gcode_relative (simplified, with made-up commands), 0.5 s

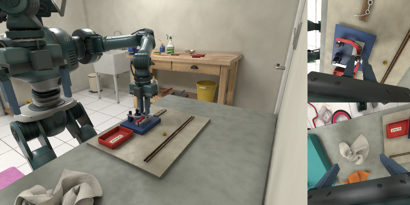R 476 -250 266, 0 0 -100, 0 100 0, 110. L 474 133 87, 0 0 -100, 100 2 0, 20. Base. Camera 922 -444 413, -53 77 -37, 83 56 -3

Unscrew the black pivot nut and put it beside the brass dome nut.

T2 G91 G1 X-0.4 Y-0.3 Z-2.0 A0.0 B-0.1 C-42.8 S20.3
